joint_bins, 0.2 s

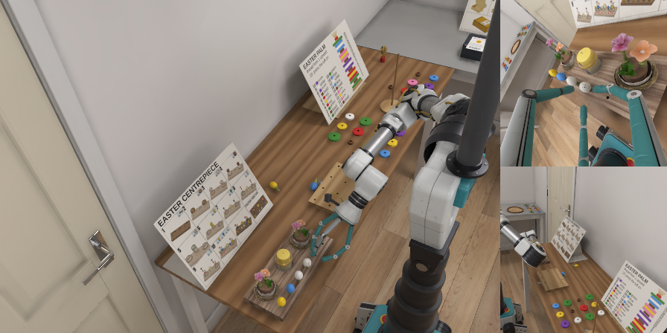R joints 49 49 -88 132 -149 41 13, 316 79 83, 29 69 -67, -5 -69 -73, 45, tips 0 -29 199, 24 14 199, -25 15 200. Torso joints 399. Base. Camera -116 863 1388, 46 -54 -70, -82 -56 -10

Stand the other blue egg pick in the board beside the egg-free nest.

134 130 129 132 137 131 126 58 128 131 128 125 126 127 132 125 127 128 128 128 128
